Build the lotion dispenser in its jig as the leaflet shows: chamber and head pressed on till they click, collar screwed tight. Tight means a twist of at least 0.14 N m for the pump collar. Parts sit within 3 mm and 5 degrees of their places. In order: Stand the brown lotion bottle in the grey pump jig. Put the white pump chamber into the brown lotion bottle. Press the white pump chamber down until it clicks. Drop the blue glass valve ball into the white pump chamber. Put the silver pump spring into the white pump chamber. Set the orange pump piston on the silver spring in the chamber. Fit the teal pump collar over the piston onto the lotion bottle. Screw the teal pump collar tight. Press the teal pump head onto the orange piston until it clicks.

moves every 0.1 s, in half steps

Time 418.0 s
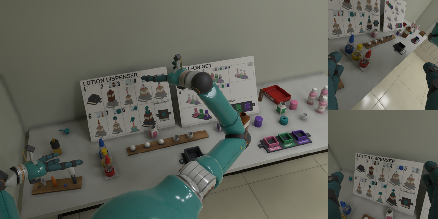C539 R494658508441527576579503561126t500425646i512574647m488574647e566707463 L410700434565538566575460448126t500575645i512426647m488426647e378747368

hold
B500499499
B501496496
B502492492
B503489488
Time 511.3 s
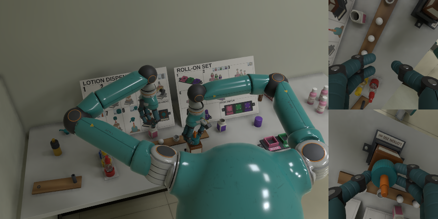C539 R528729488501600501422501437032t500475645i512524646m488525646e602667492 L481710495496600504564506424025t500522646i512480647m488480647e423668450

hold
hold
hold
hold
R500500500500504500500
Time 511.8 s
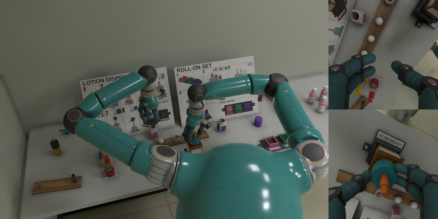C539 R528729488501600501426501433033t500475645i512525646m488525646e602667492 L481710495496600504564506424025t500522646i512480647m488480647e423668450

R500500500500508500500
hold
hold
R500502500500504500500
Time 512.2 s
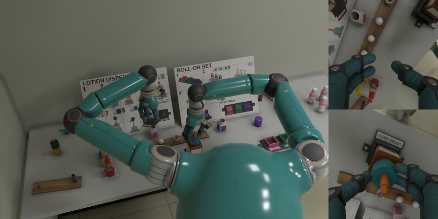C539 R528729488500600501423501436033t500475645i512525646m488525646e602667492 L481710495496600504565506424025t500522646i512480647m488480647e423668450

R500502500500506500500
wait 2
Rt500517494i500488497m500487496
Rt500506498i500496499m500495499
Rt500499500i500501500m500501500
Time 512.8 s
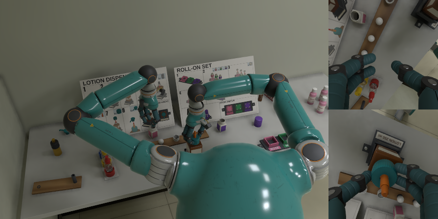C539 R528729488500600501422501437033t500475645i512525646m488525646e602667492 L481710495496600504565506424025t500522646i512480647m488480647e423668450

Rt500498500i500502500m500502500
Rt500497500i500503500m500503500
Rt500497500i500504500m500504500
Rt500494500i500506500m500505500
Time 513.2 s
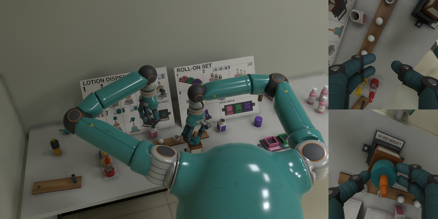C539 R528729488500600501422501438041t500470645i512529646m488529646e602667492 L481710495496600504565506424025t500522646i512480647m488480647e423668450

Rt500496500i500504500
hold
hold
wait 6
R500496500
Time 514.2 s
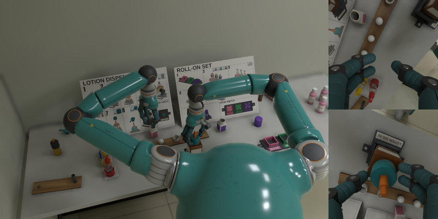C539 R528729488500600501422501438047t500467645i512532646m488532646e602667492 L481710495496600504564506424025t500522646i512480647m488480647e423668450

R500476500
R500454500
R500434500
R500422500
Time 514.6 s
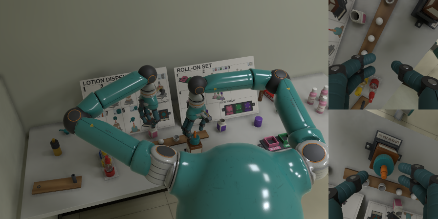C539 R528720488500600501422501438047t500467645i512532646m488532646e602662491 L481710495496600504565506424025t500522646i512480647m488480647e423668450

R500416500
R500420500
R500436500
R500454500
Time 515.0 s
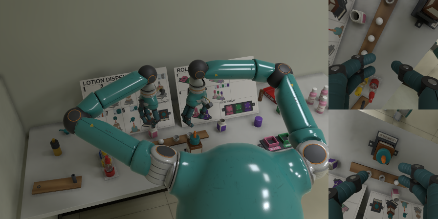C539 R528703488500600501422501438047t500467645i512532646m488532646e602654488 L481710495496600504565506424025t500522646i512480647m488480647e423668450

R500476500
hold
hold
hold
B500502498
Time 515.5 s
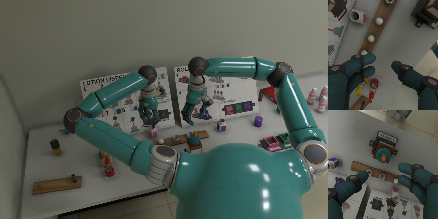C539 R528700488500600501422501438047t500467645i512532646m488532646e602652487 L481710495496600504564506424025t500522646i512480647m488480647e423668450

B499507493
B499514485
B499521477
B498526470
